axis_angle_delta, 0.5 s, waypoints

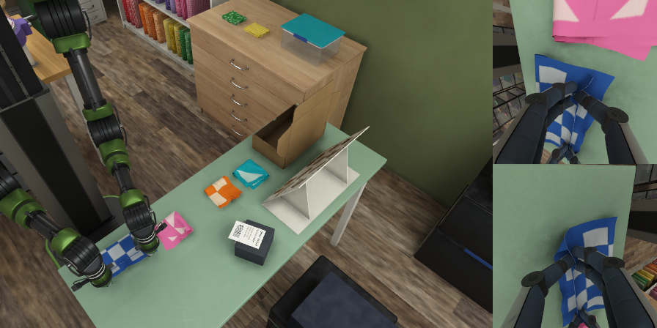R 519 -89 23, -44 9 -89, -90 3 44, 0, tips 0 -6 146, 12 3 147, -12 4 147. L 525 63 24, -44 -7 -89, 90 1 -44, 0, tips 0 6 146, 12 -5 148, -12 -5 148. Base. Camera 1191 -99 1204, -45 46 -77, 69 72 2

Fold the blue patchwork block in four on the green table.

right position: 0.0 -0.1 0.2; rotation: -0.27 -0.96 -0.01 1.0; gripper: 0.0; thumb: 0.0 1.0 -0.6; index: 0.0 -0.7 -0.4; middle: 0.0 -0.7 -0.4
left position: 1.2 -0.1 0.1; rotation: 0.22 -0.98 0.01 1.1; thumb: 0.0 -1.0 -0.5; index: 0.0 1.0 -0.5; middle: 0.0 0.8 -0.4
base: 0.0 0.0 0.0
